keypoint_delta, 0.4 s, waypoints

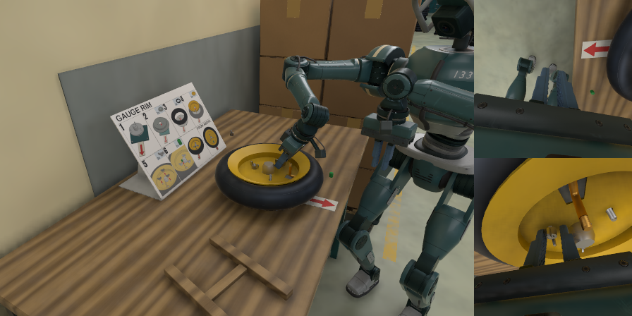R 133 497 873, -39 88 26, -57 -1 -82, 23. L 361 400 688, 0 100 1, -71 -1 71, 14. Base. Camera 584, -1 48 88, 100 2 0

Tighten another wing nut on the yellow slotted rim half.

R501475512495506480509506482 L500501501499500499499500499 B501500500
